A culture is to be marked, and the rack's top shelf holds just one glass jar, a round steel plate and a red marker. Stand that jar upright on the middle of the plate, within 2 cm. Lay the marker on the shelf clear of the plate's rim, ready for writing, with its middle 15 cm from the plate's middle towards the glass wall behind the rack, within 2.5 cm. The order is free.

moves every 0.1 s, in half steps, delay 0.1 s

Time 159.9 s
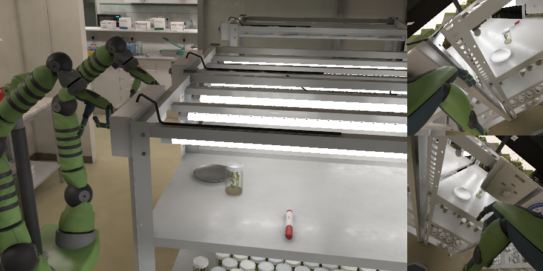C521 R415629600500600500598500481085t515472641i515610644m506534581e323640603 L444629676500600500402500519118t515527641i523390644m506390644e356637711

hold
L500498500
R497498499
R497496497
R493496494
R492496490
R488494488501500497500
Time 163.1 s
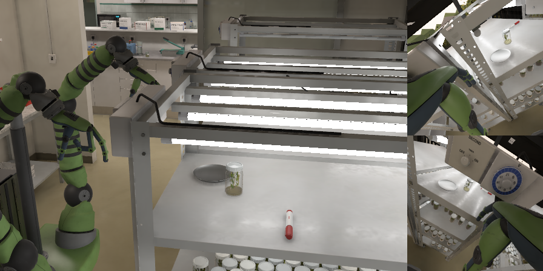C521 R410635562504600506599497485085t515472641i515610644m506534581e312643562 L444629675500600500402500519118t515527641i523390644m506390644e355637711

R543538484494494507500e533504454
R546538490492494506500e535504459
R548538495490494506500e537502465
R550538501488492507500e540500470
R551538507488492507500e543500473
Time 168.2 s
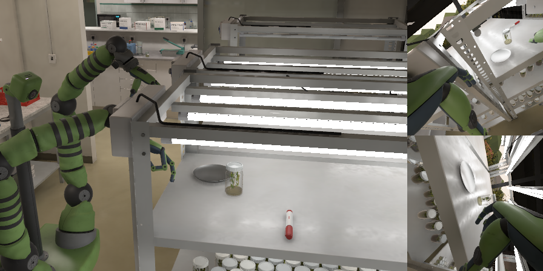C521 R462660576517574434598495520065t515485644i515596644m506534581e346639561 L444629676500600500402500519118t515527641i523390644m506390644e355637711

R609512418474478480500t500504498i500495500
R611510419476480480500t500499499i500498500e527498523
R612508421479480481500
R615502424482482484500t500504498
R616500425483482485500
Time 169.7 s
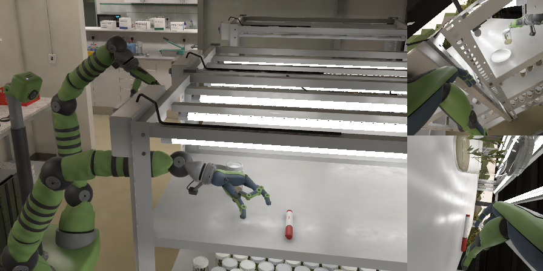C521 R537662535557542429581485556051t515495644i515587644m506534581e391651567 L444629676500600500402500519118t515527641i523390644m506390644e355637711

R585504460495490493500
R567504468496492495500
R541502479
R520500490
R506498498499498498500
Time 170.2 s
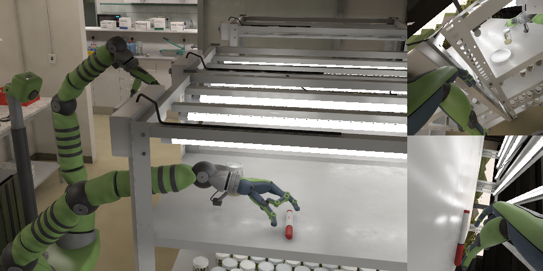C521 R554663528562538431577485562051t515495644i515587644m506534581e409667560 L444629675500600500402500519118t515527641i523390644m506390644e355637711

hold
hold
hold
R499498503499500503500
R500502504495500509500
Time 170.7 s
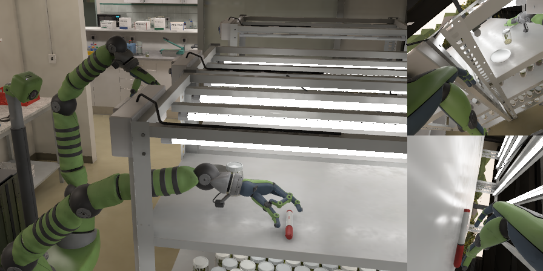C521 R555663528563537432577485562051t515495644i515587644m506534581e410668559 L444629675500600500402500519118t515527641i523390644m506390644e355637711

R500504506493498514500
R503508507490498517500
R502508506492498516500
R500510504495500513500
R497512503498500510500
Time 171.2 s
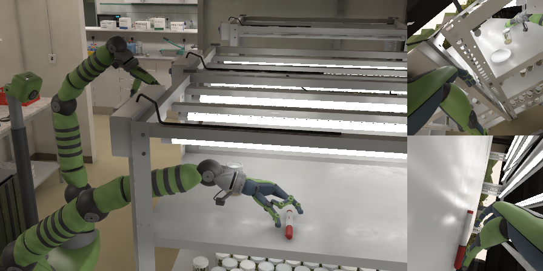C521 R556664528560539430577495564051t515495644i515587644m506534581e415672561 L444629676500600500402500519118t515527641i523390644m506390644e355637711

R497512503499500509500
R496512502499500509500
R498514501
R498516501
R496514502
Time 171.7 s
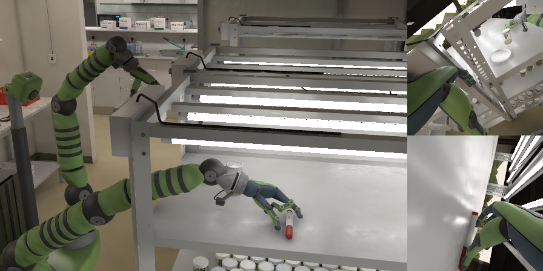C521 R556668529558542430577500564051t515495644i515587644m506534581e418676563 L444629676500600500402500519118t515527641i523390644m506390644e355637711

R496512500
R496514502
R496512502
R496508502
R496498502
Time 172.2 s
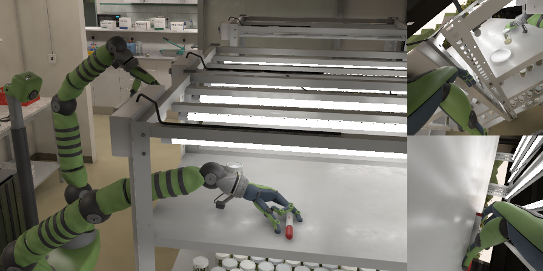C521 R556670529558542430577500563051t515495644i515587644m506534581e416674562 L444629676500600500402500519118t515527641i523390644m506390644e355637711

hold
Rt501499500
hold
Rt501499500
hold
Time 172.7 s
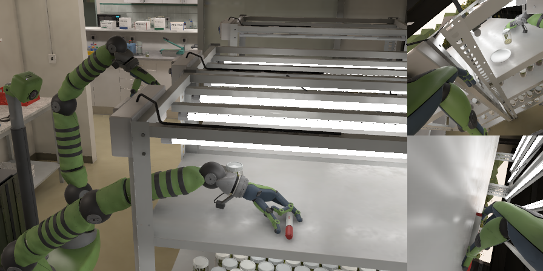C521 R556670529557542430577500564051t514494644i515587644m506534581e416674562 L444629676500600500402500519118t515527641i523390644m506390644e355637711

Rt501502500
Rt500504501
Rt500505501
Rt500505501
hold
Rt501505501
Rt501505501
hold
Rt500505501
hold
Rt500505501
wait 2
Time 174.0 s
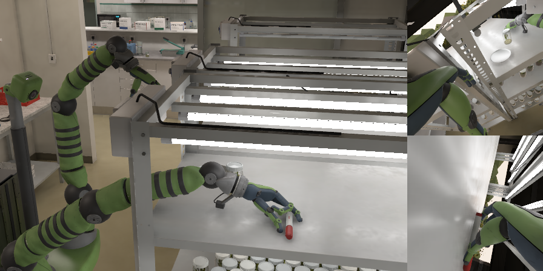C521 R556670529557542430577500563042t514504646i515587644m506535581e416674562 L444629676500600500402500519118t515527641i523390644m506390644e355637711

Rt501504500
hold
Rt501504500
Rt500505501
Rt500505501
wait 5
Rt500501500i500498500
Rt501505501i501494500m500499498
Rt501509501i501490499m500500496
R498498501501500497500t501510501i501490499
R497488499502500495500t501511501i500492499m501500496
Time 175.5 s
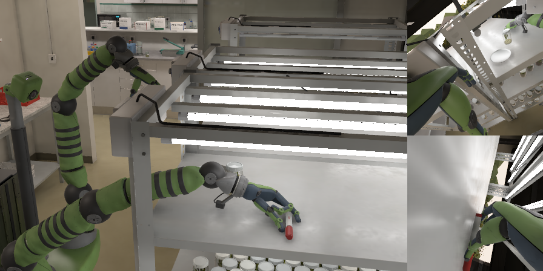C521 R556670529557542430577500564032t514511647i515580643m506535579e416674562 L444629676500600500402500519118t515527641i523390644m506390644e355637711

R497478499505500491500t501511501i500493500m501500496
R496468500509500490500t501511501i500494500
R496466500511500489500t499509500i500494499m500500496
R496474500t499508500i500494499m500500496
R496484500t498497499i499500501m500496505
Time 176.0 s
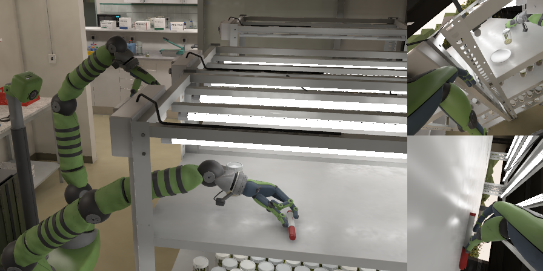C521 R556666529560542432577493563015t516524648i516569642m506537575e416674561 L444629676500600500402500519118t515527641i523390644m506390644e355637711

R496494502501500497500t499500499i500499502
Ri500498502
Rt499503499i500496500
Rt499504500i500495500
Rt499505500i500494500
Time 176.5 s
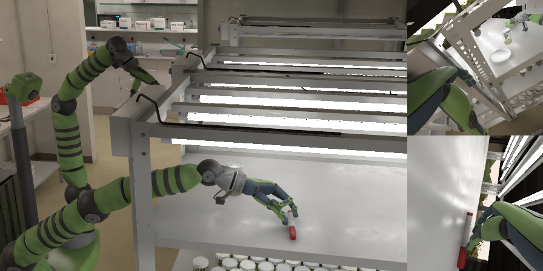C521 R556665529560542432577491563012t517523647i515566644m506534579e415673561 L444629676500600500402500519118t515527641i523390644m506390644e355637711

Rt498505500
Rt499504499i500495500m500500502
Rt499503499i500494500
Rt499504499i500494500
Rt499505499i500494500
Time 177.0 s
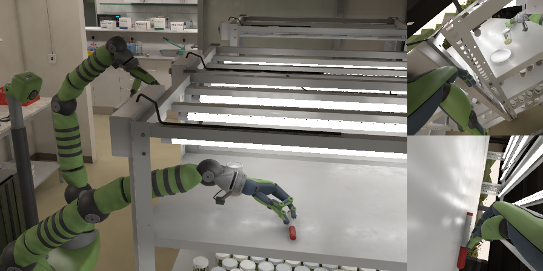C521 R556665529560542432577491563003t517528646i515558644m506535580e415673561 L444629676500600500402500519118t515527641i523390644m506390644e355637711

Rt499505498i500494499
Rt499505498i500494499
Rt499505498i500495500m500499501
Rt498491500i499503500
Rt498484500i500509500
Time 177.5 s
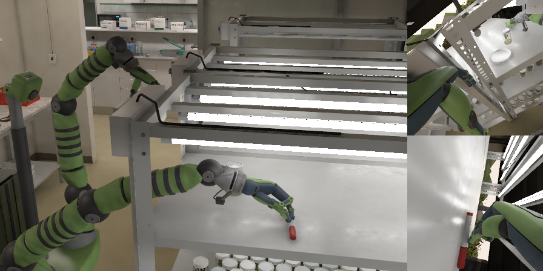C521 R556665529560542432577491563000t517538645i515551644m506534582e415673561 L444629676500600500402500519118t515527641i523390644m506390644e355637711

Rt498479500i500514499
Rt499477499i500517500
Rt499476498i500518500
Rt499477497i500517500
hold
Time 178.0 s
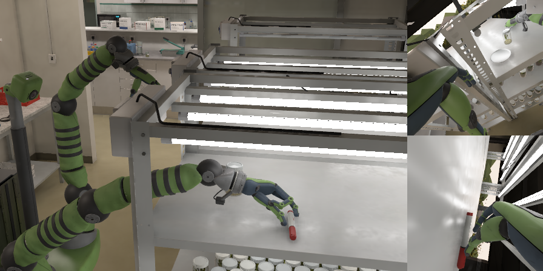C521 R556665529560542432577491563024t517514646i515573644m506533582e415673561 L444629676500600500402500519118t515527641i523390644m506390644e355637711

hold
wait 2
Rt499495499
Rm500500499
hold
hold
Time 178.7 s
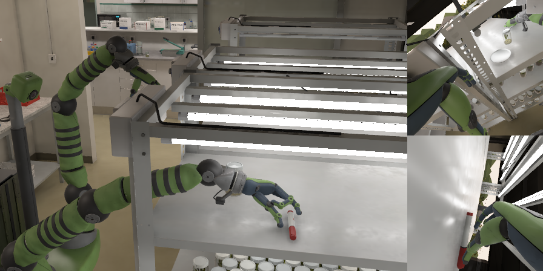C521 R556665529560542432577491563040t516502645i515581644m506533582e415673561 L444629676500600500402500519118t515527641i523390644m506390644e355637711

R498502501498500501500
R500514500496500506500t499499500
R501524502491498510500
R503528501491498510500
R501524502491498510500
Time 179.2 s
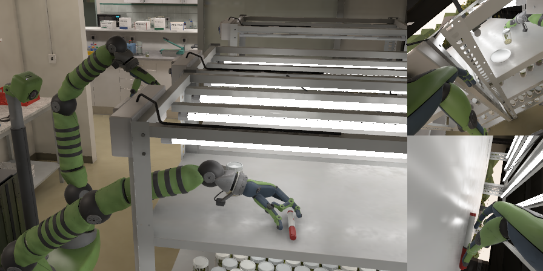C521 R556667529559542432577495564042t516500645i515581644m506533582e416674561 L444629676500600500402500519118t515527641i523390644m506390644e355637711

hold
hold
hold
hold
hold
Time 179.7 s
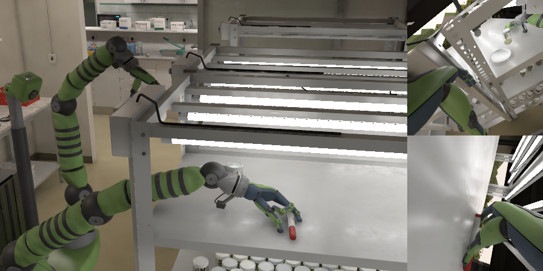C521 R557670529558542431577500564042t515500645i515581644m506533581e418675562 L444629676500600500402500519118t515527641i523390644m506390644e355637711

Rt500503500i500496500
Rt500504500i500495500
Rt500505500
Rt500505501i500495500
Rt500505500i500495500
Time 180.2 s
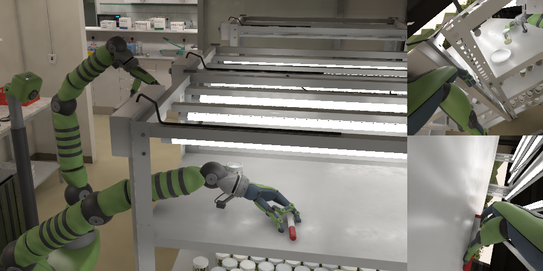C521 R557670529558542431577500564036t515505646i515577644m506534581e418676562 L444629676500600500402500519118t515527641i523390644m506390644e355637711

Rt500505500i500495500
Ri500495500
Rt499505500i500495500
Rt499505500i500495500
Rt500505500i501495500
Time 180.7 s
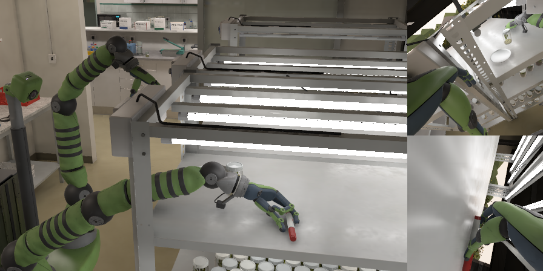C521 R557670529558542431577500564027t515510646i515570644m506535581e418676562 L444629676500600500402500519118t515527641i523390644m506390644e355637711

Rt500505500i500495500
Rt500505500i500495500
Rt500505500i500495500
Rt499505500i500495500
Rt499505500i500495500
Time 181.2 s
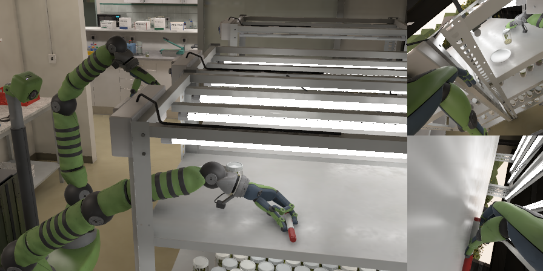C521 R557670529558542431577500564020t515514646i515563644m506535581e418676562 L444629676500600500402500519118t515527641i523390644m506390644e355637711

Rt500505500i500495500
Rt500505500i500495500
Rt500505500i500494500
Rt500505500i500494500
Rt500503500i501497498
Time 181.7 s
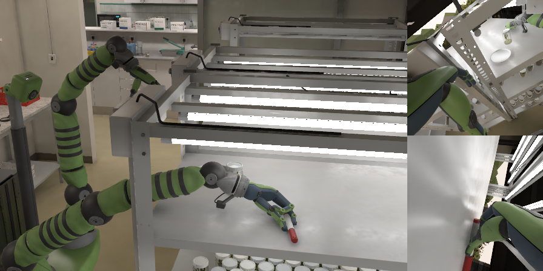C521 R557670529558542431577500564014t515517647i515557644m506535581e418676562 L444629676500600500402500519118t515527641i523390644m506390644e355637711

Rt500508500i501494497m501499497
Rt500512500i501491496m501500496
hold
Rm500500496
Rm500500496
Ri501491497
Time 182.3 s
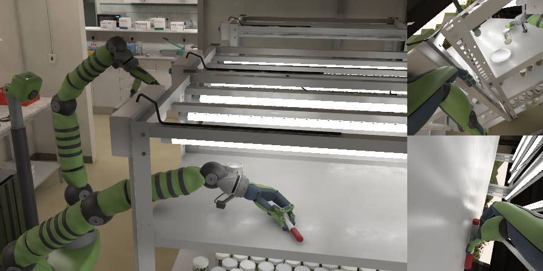C521 R557670529558542430577500564009t515521647i516554643m506536579e418676562 L444629675500600500402500519118t515527641i523390644m506390644e355637711

Rm500500496
hold
hold
R497488499503500497500m501500496
R496478500505500491500
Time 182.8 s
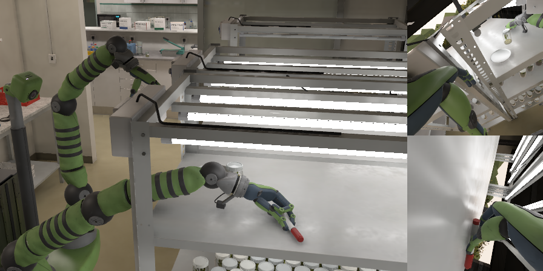C521 R557670529558542431577500564009t515521647i516554643m506537577e418676562 L444629676500600500402500519118t515527641i523390644m506390644e355637711

R496468500508500488500t500507501i500493498
R493464499510500487500t499503500i500495498m500500496
R496472500t499502500i500496499
R496482500
Rm500499498
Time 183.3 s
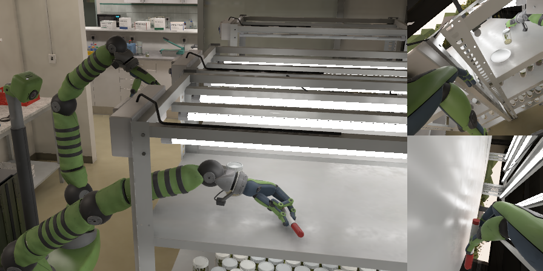C521 R557665529561542433576492564010t515521647i515554643m506537574e417675561 L444629676500600500402500519118t515527641i523390644m506390644e355637711

Rm500498498
hold
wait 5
R489476520500500494500
R480452541501498487500
R471426566500496478500
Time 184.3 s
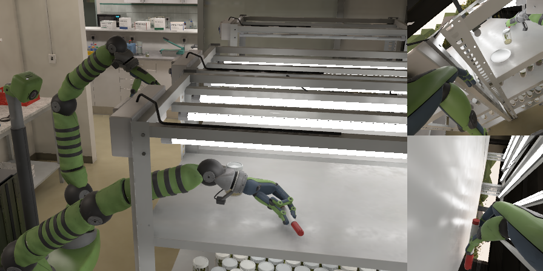C521 R557664529561542433576491564010t515520647i515554644m506536573e416674561 L444629675500600500402500519118t515527641i523390644m506390644e355637711

R465412582500494474500
R465410593499494472500
R466410601499494472500
R470420610499496472500
R473430617499498472500
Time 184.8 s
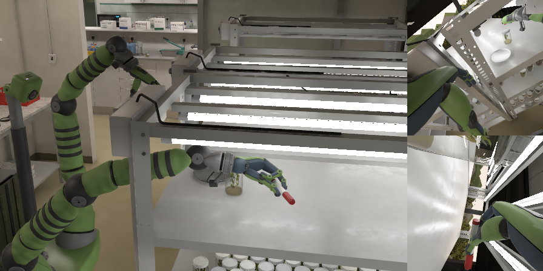C521 R551648544569531435572479566010t515520647i515554644m506536573e404660566 L444629676500600500402500519118t515527641i523390644m506390644e355637711

R479448626499498477500
R484462632
R490482636
R494502637499498503500
R493524633499496513500
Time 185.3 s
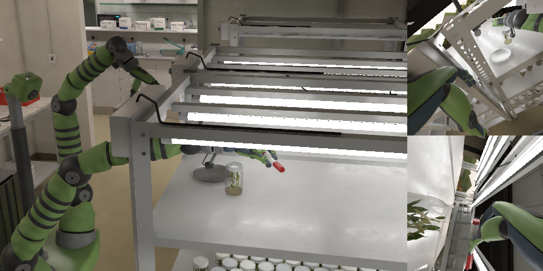C521 R548637569574521436567470568010t515520647i515554644m506536573e397653584 L444629676500600500402500519118t515527641i523390644m506390644e355637711

R491544625499494524500
R488564616499490533500t498504500
R484578606499488539500
R482584596498488542500
R481584588498488542500
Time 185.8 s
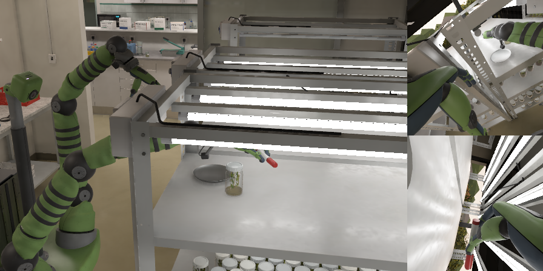C521 R547647594572532439568481571010t515520647i515554644m506536573e399654592 L444629676500600500402500519118t515527641i523390644m506390644e355637711

R481578575499490539500
R485570563499492535500
R489558546498496527500
R491550530496498521500
R494538516493500514500
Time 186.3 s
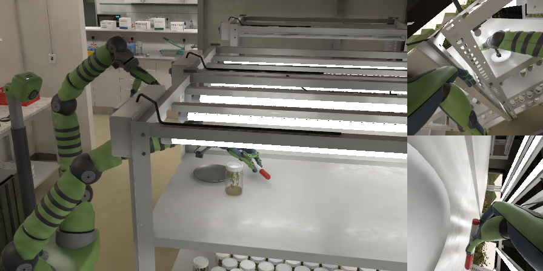C521 R544663609566549443566499575010t515520647i515554644m506536573e403658595 L444629676500600500402500519118t515527641i523390644m506390644e355637711

R494528507493500509500
R496518502
hold
hold
Rt499505500i501495498
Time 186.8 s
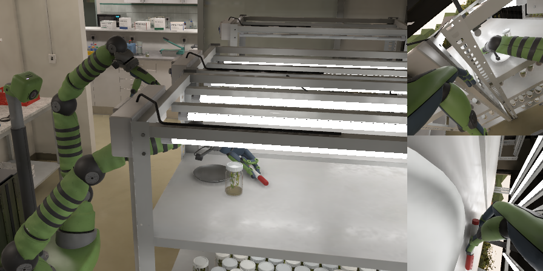C521 R543669611563551441566507575009t515520647i515554643m506536573e405660596 L444629676500600500402500519118t515527641i523390644m506390644e355637711

hold
hold
Rt499502500i500498499m500499499
Rt500499500i499500500m500499500
Rt500498500i500501500m500499500
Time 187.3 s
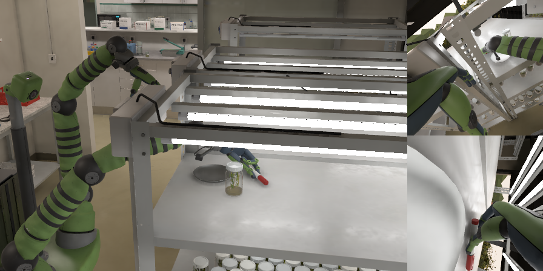C521 R543669611563551441566506575009t515521647i516553643m506536573e405660596 L444629676500600500402500519118t515527641i523390644m506390644e355637711

Rt500498500i500502500m500500499
Rt499498500i500503500m500500499
Rt499497500i500504500
Rt499491499i500514500m500499502
Ri500517500m501498505
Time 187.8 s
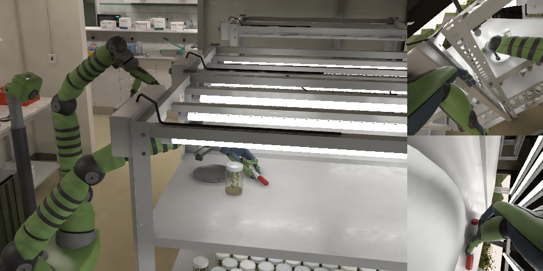C521 R543669611563551441566507575013t515518647i515556643m506536573e405660596 L444629676500600500402500519118t515527641i523390644m506390644e355637711

Rt500494500i500516501
Rt499499500i500511501m501499504
R497490499504500494500t499502500m500500503
R495474498510500483500i500503501
R479460491513498475500i500500501m500500503
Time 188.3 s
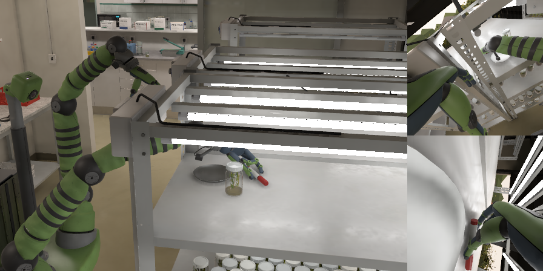C521 R543669611563551441566506575027t516512646i515574643m506534577e405659596 L444629676500600500402500519118t515527641i523390644m506390644e355637711

R448458480509494475500i500494500m500500503
R415464468500490480500i500493500
R389476457494488485500
R374484447489486489500
R371488439486486493500
